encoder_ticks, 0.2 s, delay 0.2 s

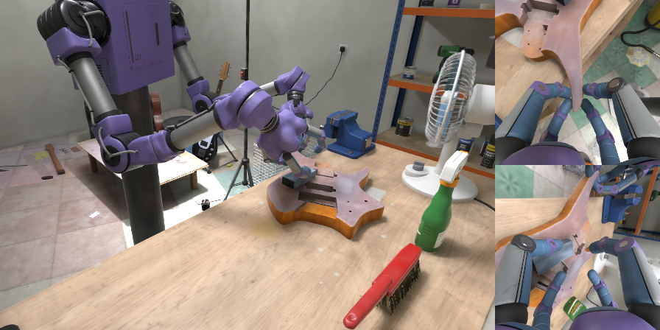R joints 27 12 94 86 -109 33, 696 -169 122, 39 63 -67, 85 3 53, 76, tips 0 -51 178, 44 0 177, 0 44 177, -52 2 178. L joints 23 -5 92 77 -128 115, 627 72 28, 14 -57 -81, -57 -71 41, 26, tips 0 25 176, 22 -6 174, 3 -21 174, -20 1 174. Camera 808 -1003 504, -28 85 -45, 95 32 2
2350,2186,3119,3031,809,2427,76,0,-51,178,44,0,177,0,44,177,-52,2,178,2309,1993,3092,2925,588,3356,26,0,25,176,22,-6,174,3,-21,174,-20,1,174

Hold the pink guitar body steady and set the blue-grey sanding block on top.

2343,2313,3191,3173,779,2505,88,0,-55,179,54,0,179,0,54,179,-56,0,179,2312,1993,3093,2931,582,3364,60,0,43,178,40,-2,177,1,-39,177,-40,0,177
